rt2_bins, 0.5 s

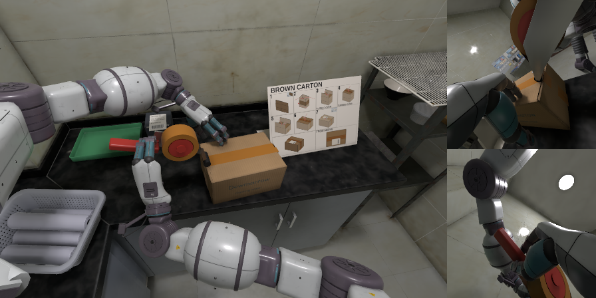R 496 389 251, 86 51 -3, 5 -3 100, 13, tips 33 41 153, 28 77 154, 6 71 152. L 714 285 134, 7 -40 -91, 36 86 -36, 90, tips 21 -2 153, 30 -113 155, 5 -113 154. Base. Head 20 46. Camera 156 28 701, 65 24 -72, 35 -94 0

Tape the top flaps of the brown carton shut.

0 112 150 105 116 116 128 254 124 128 127 128 128 128 129 129 129 128 128 128 128 128 128 93 128 128 128 128 128 128 128 128 128 128 128 128 128 128
